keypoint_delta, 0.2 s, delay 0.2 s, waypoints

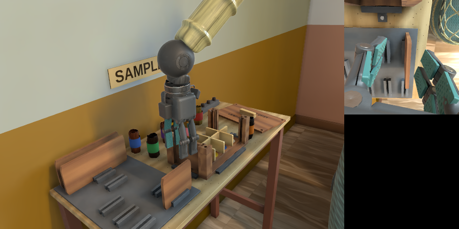R 0 358 617, 0 100 0, 55 0 -84, 56. Camera 507, -2 40 92, 100 6 0

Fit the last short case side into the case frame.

R495498475484501486515501513
